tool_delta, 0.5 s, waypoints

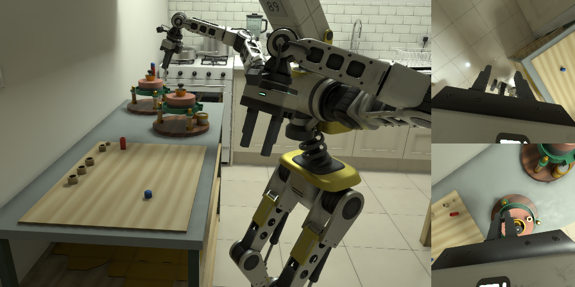R -219 279 1633, -33 94 12, 34 0 94, 9. L 89 281 699, -24 95 -19, -63 0 77, 50. Base. Camera 575, 1 37 93, 100 -2 0

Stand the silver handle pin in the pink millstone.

R455568470499500501491 B500500500
